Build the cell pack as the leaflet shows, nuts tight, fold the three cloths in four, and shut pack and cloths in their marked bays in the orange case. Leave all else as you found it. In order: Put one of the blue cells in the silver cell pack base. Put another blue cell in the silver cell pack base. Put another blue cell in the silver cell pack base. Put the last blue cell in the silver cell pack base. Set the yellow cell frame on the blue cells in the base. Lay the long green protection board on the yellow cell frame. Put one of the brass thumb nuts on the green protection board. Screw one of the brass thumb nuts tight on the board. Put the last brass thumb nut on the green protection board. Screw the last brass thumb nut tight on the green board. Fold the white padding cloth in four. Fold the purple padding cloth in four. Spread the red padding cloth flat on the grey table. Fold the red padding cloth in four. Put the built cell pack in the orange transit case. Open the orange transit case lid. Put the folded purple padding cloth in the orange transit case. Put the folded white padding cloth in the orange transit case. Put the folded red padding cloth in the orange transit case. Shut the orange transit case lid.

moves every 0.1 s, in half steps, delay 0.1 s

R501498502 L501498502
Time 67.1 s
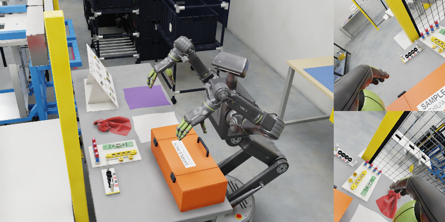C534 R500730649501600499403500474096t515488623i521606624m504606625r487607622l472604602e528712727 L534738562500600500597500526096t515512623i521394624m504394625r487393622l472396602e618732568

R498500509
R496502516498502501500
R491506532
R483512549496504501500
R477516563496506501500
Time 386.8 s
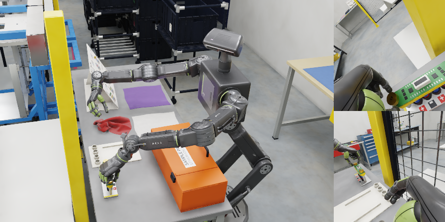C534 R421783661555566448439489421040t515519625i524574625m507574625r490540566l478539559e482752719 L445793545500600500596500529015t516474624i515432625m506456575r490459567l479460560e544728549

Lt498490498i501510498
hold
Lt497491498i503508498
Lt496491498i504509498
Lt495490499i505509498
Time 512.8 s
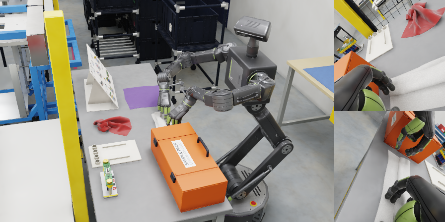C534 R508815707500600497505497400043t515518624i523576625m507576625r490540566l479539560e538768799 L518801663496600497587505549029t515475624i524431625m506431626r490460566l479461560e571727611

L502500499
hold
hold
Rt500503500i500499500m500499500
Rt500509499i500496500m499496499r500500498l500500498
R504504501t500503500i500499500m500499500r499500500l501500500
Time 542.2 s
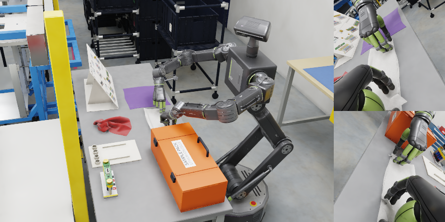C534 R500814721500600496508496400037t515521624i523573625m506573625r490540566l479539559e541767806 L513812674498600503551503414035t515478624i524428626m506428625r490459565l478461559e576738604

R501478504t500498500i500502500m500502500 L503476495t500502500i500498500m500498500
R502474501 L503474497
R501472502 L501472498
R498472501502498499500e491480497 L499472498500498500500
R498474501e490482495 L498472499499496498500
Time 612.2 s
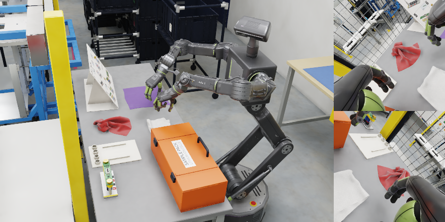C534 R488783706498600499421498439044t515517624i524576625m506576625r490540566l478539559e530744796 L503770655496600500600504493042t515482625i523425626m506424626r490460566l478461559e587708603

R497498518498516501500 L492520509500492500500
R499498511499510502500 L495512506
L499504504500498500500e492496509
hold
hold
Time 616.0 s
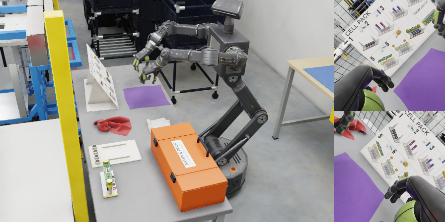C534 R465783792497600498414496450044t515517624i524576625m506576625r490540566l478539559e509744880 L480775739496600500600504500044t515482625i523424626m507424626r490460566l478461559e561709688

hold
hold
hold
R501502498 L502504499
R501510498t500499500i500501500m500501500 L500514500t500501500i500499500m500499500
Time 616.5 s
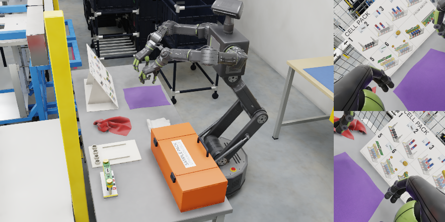C534 R465783793497600498414496450044t515517624i524576625m506576625r490540566l478539559e510744880 L479775739496600500600504500044t515482625i523424626m507424626r490460566l478461559e561709688

R500522494500502500500 L500528500500498500500
R499530490500504500500 L500540500500496500500
R498542488500504500500 L498552501500496500500
R498550486500504500500 L498558501500496500500t501501500
R498554488500506500500 L498560499500496500500e480530508
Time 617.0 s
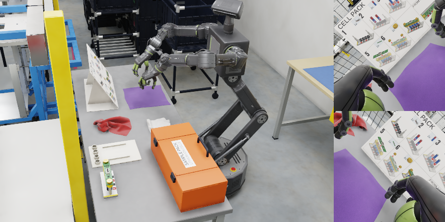C534 R465792790497600498412496452045t515517624i524577625m506577625r490540566l478539559e509748878 L478786739497600500600503502045t514483625i524423626m507423626r490460566l478461559e558714689

R499552490 L498562499500496500500e481530508
R500552494500502500500 L500562500e481536508
R501552496 L502562501e485538505
R501546498 L502554501e487538504
R502536499 L502544501501498502500e487534506
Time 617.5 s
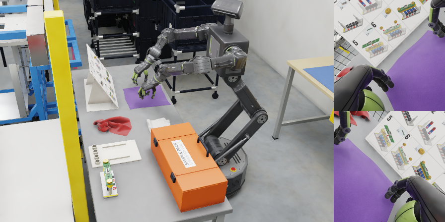C534 R464807788497600498411497455046t515517624i524577625m506577625r490540566l478539559e509756874 L478804739497600500600503504046t515484625i524423626m507423626r490460566l478461559e553723690

R502524501 L502530501e491524505
R502514501 L502518499e495512504
L502506499e497504503
Le497504503
hold
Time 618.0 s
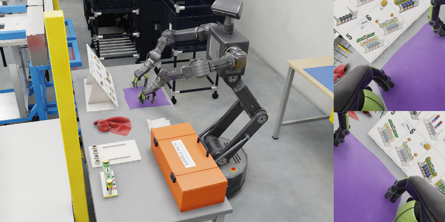C534 R464812788497600498411497455046t515517624i524577625m506577625r490540566l478539559e510759874 L477810739496600500600504505046t515484625i524423626m507423626r490460566l478461559e552728691

hold
R500500500 L502500501
R500506500 L502504501
R502510501 L502510499
R502510501 L502510499
R502506499 L502506501
R502504499 L501504502
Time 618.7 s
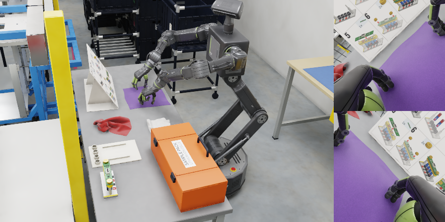C534 R464814788497600498411497455046t515517624i524577625m506577625r490540566l478539559e510760874 L477812739496600500600504505046t515484625i524423626m507423626r490460566l478461559e551729691

R502504501 L501504502
L502504501
R500506500t501499500 L502506499
hold
Rt501501500i500499500m500499500 Lt500498500i500502500m500501500
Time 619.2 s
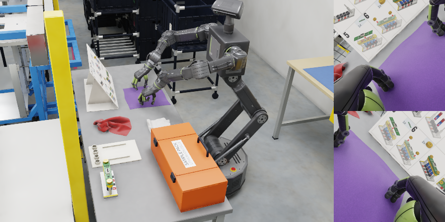C534 R464815788497600498411497455046t514516624i524577625m506577625r490540566l478539559e510760873 L477813739496600500600504505046t515484625i524423626m507423626r490460566l478461559e551730691

Rt501507500i499497500m500497499r500500499l501500500 Li500501500
Rt500503500i500497500m500497500r500500501 Lt500499500
Rt501506500i500497500m500497500r500501500 Lt501493499i500503499m500503499
R502504501t500503500i500498500m500498500r500500501 Lt501495500i500503500m500504500
Rt501506499i500497499m500498499r500500499 Lt501494499i500504499m500503499
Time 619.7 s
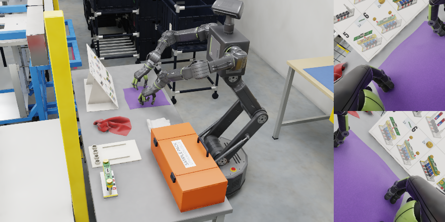C534 R464815788498600498411497455040t515519624i524574625m506574625r490540566l479540559e510760873 L477813739497600500600503505042t515482624i523426625m507425625r490460566l478461559e551730691

Rt500502500i500499500m500499500r500499500 Lt500498500i500501500m500501500
R502506499t501506500i500497500m500497500r500500499 Lt501493499i500503499m500503499r500500499l501500499
Rt500501501i500499501m500498501r500500501 Lt500498501i500501501m500502501r500501500l501500500
Rt501505500i500498500m500498500r500501500 Lt500496500i500502500m500502500r500500499
Rt500499500i500501500m500500501r500500501 Lt500500501i500500501r500500501
Rt501500500m500501500
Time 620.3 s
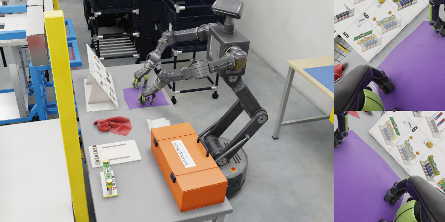C534 R464815788497600498411497455033t515523624i524571625m506571626r490540566l479540559e510760873 L477813739496600500600504505033t515477624i523429626m506429625r490460566l479461559e551730691

R501504502i500499500m500499500 L502506499t500501500
Rt501508499i500495499m500496498r500500499 Lt500495499i500504499m500503500r500500499
Rt501515497i499492499m500492498r500500497l500500497 Lt500499500i500502499m500499500r499500500
R502506499t501520495i499491498m500491497 Lt501492499i500505499m500502500r500500499l500500499
R502504499t500499501i500501501m500500501r500500501l500500501 Lt501486497i499507498m500505498r500500497l500500497
Rt500500501i500499500m500499500r500501500l500500501 L503504497t502481495i499509498m499508497
R502502501t500499501i500499500m500499500r500500497l500500498 Lt500506502i500496501m500499501r500500501l500500501
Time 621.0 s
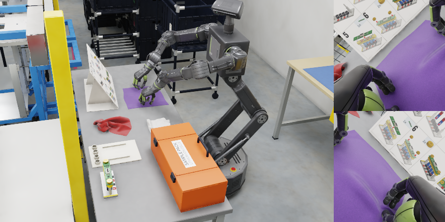C534 R463815788497600498411497455010t516538621i523563624m506563623r490540564l479540557e510761873 L477813739497600500600503505022t515471623i523435624m506432624r490460565l479460558e551730691

R502506501t500499501i500498500m500498500r500500497l501500497 L502502499t499514503i501493502r500500502l500500502
Rt499498501 Lt499513503m500496502
R502504501t499495501i500501501m500501501r500500501l500500501 L502506499t499509502m500499501r500500501
Rt499492502i501504501m500503501r500500502l500500502 L502508499t500507502i500501500
R502506501t499490502i501505501m500505501r499501503l500500504 Lt500507502i500501500
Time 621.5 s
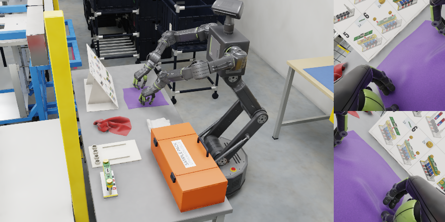C534 R464815788497600498411496455011t516536622i523562625m506563624r491540562l479540556e510761873 L477813739496600500600504505025t515471623i524431625m506432625r490460565l479460559e551731691

Rt499490502r500500502l500499502 L506508498t500507502
Rt499489502i500504500r500500502l500500502 L506506498t500507501
Rt499491502i500501500m500500501l500500501 Lt500503501m500501500
Rt499491502 Lt501494499i500504499m500504499r500500499
R504506501t500500501i500497500m500498500 Lt501486496i499507498m500507497r500500497l500500498
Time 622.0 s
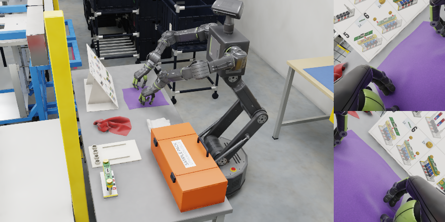C534 R463815788497600498411496455022t515531623i524568625m506567625r490540566l479539559e510760873 L477813739496600500600504505026t515473624i524432625m506432626r490460566l479460559e551730691

Rt501508499i499494499m500495498r500500498l500500498 Lt501500500i500501500m500501500r500500501l500500501
Rt502516496i499491498m500492497r500500497l501500497 Lt500504501i500498501r500500501
Rt502517495i499491498m500492497 Lt500500501i500499500m500500501r500500501l501500501
Rt501510496r500500497l501501497 Lt501491498i499505499m500506498r500500497l501500497
R502502501t500501500i500498500m500499500r500500497 Lt502485495i499508498m500509497l501500497
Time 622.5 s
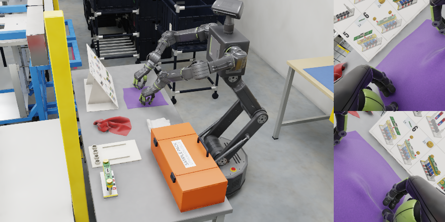C534 R464815788497600498411497455001t516543620i523559624m506560623r490540563l479539557e511761873 L477813739496600500600504505016t515467623i523435625m506436625r490460566l479461560e551731691

Rt499496502i500501501m500501501l500500498 Lt501489497m500507498r500500497
R502504501t499494503i500502501r500500497l500500498 L502504501t500498500i500502500m500502500r500500497l500500498
Rt499494503m500501501l500500498 Lt499504502i501499501m500499501l500500498
R504506501t500495502i501502501m500501501r499501499l500501499 Lt499505502r500500497l500500498
Ri501502501 Lt499505502m500499501l500500498
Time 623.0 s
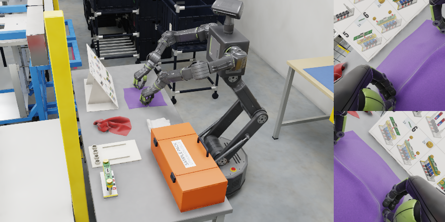C534 R463815788497600498411496455002t516541622i523558624m506559624r491540559l479540554e511761873 L477814739496600500600504505000t517457621i523442624m506443623r490460561l479460555e551731691

Rt500494502i501503501m500501501r500501501l500500501 L502506499t499505502i500498501m500498501r500499500l501500500
Rt500493502r500500504l501498503 Lt499507502m500498501r500499504l500500503
R502508501t499492502l501498504 L504506499499500498500t499508502i501498501m500497501r500500504
Rt499494502m500502501r500500506l500499505 Lt499506502i501498501r499500505l500501504
Rt500502500i500499500m500498500r500500503l500500503 Lt500498500i500501500m500501500r499500502
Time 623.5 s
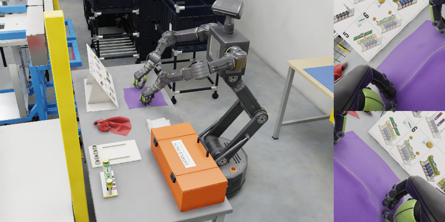C534 R463815788497600498411496455005t516539622i523559624m506560624r490540563l479539557e511761873 L477814739496600500600504505006t516461623i523441624m506440624r491460563l479460557e551731691

R505506503t501509497i499495499m500495498r500500499l500501499 Lt501490497i499504498m500505498r500499499l500500499
Rt502514495i499493498m499492497 L504506499t501485495i499507498m500508497r500500497l501500497
R502506501t501513495i499494498r500500497 Lr500500497
Ri499495498r500500497l501501498 Lr500500497l501499498
Rm500495498l501501498 L504504501t501493497i499504499m499504499r500500497l501499498
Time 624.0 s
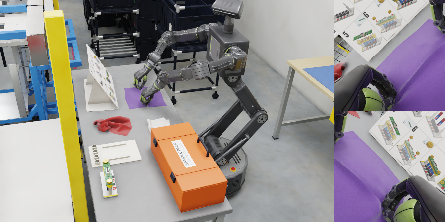C534 R463815788497600498411496455000t516544621i523556624m506557623r490540562l479540557e511761873 L477814739496600500600504505000t516452620i523444624m506446622r490460562l479461556e551731691

Rm500494498r500500497l501501498 Li499505498l500500498
R502506501r500500497l500500498 Lt501492497r500499497l500500498
Rl500500498 L502506499m500503499l500500498
Ri499494498r500501497l500500498 Lr500499498l500499498
Rl500501498 Li499506499m500503499r500499498
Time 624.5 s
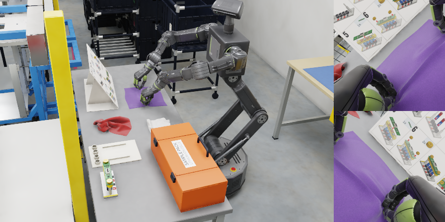C534 R463815788497600498411496455000t516544621i523556624m506556624r490540558l479541553e511761873 L477814739496600500600504505000t516452621i523445623m505447622r490459558l479460553e551731691

R502508501 L504506501l500499499
Rt501511495r499501499l500501499 Lr499499499l500499499
Lt501491496m500504499r499499499
Rr499502499 Li499506498
Lr500499499
Lt501490496
Lm500503498
R503506503 L504506501
R503502503502502499500 L504502501i499507498
R502498501 L502498499
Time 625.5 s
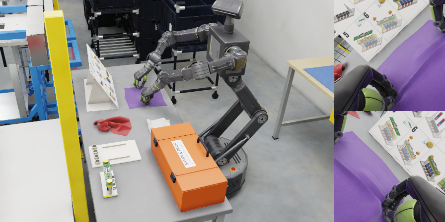C534 R463815788497600498411496455000t516544621i523556624m506556624r490543556l478542551e511761873 L477814739496600500600504505000t516452621i523445624m506449622r490457556l478459551e551731691

R501488502 L500486500m500503499
R501474502 L500474500
R498462501t501511496 L498464501
R498460499 L498458499t501491496i498508497m500503499
R498464501 L498462499
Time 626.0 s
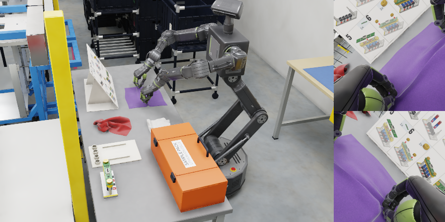C534 R463811788497600499411497455000t516545621i523556624m506555624r490543556l478542551e510759874 L476809739497600500600503505000t517451621i524445625m506451622r490457556l478459551e552728691

R498468501t501511495i499493498m500494497 L498468501t498506504i500503501m501499503r500503510l501502509
L501482502499502498500m501500503
Li500505500m500499502e497490505
Rt501511495 Lt499496498i498506497m500502499l500500501
Lt499493497i498507497m500502498r500499498l500500497
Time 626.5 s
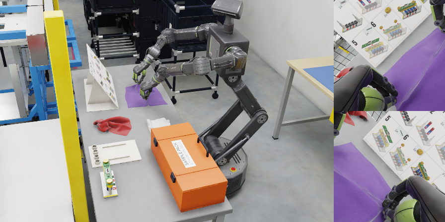C534 R462805788497600499411497455000t516545622i523556624m506555624r490543556l478542551e509756873 L476803739498600500600502504000t517455624i525445627m506451625r490460565l479461559e552724691

L502498501t498499499i499504498m500499500r500500497
Lt498499500i499505499m500500501r500500497
Lt499500500i499504499m499499501r500500497l500499498
Lt499499499
Lt499501499i499503499m500498500r500499500
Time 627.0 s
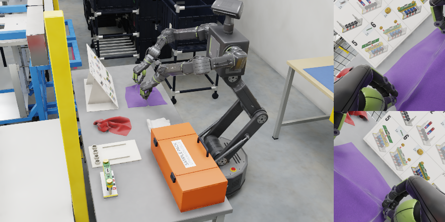C534 R462805788497600499411497455000t516545622i523556624m506555624r490543556l478542551e509756873 L476803739497600500600503504000t517454624i524446626m506452625r490460562l478460556e552723691

L502500501500498500500t499503500i499501499m500496501r500500502l500500502
L503500503t499512501i500494500m500488502r500499504l501502503
L504500505501498502500t499508501i500497500m500493502
L504500505t499512501i500491500m500489501r500500502l501501502
L503502503501498502500t500503500i500498499m500497499r500501501
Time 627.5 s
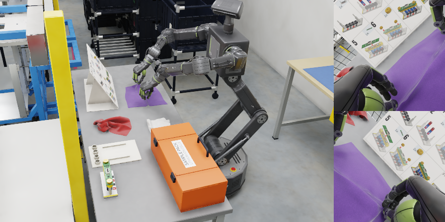C534 R462805788497600499411497455000t516545622i523556624m506555624r490543556l478542551e509756873 L476803740497600500600503506005t516463624i524442626m506443626r490459565l479462558e552724691

Lt500508500i500492499m500492499r500501501
L501500504500496500500t500502500i500498500m501498499
L501500504t499508500i500493500m501493500
L503500503498498501500t499503500i500498500m501497500
L503500503499498502500t500507500i500493500m500493500
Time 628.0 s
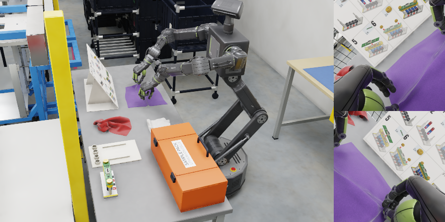C534 R462805788497600499411497455000t516545622i523556624m506555624r490543556l478542551e509756873 L476804740496600500600504508022t515472624i524435625m506434625r490460566l479461559e551725692

L504500505501498502500t500502500i500498500m500498500
L503500503500498500500t500507500i500493500m500493500
L503500503500498500500t500503500i500498500m500498500
L501502504t500507500i500493500m500493500
L502502506501498502500t500502500i500498500m500498500
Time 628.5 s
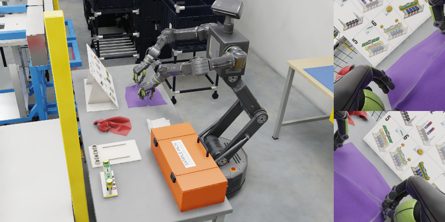C534 R462805788497600499411497455000t516545622i523556624m506555624r490543556l478542551e509756873 L476805741496600500599504510035t515478624i524428625m507428625r490460566l479461559e551725692

L503506503t500506500i500494500m500494500
L503510503500498500500t500502500i500498500m500498500
L502516501t500504500i500496500m500496500
L502518501
L502516501
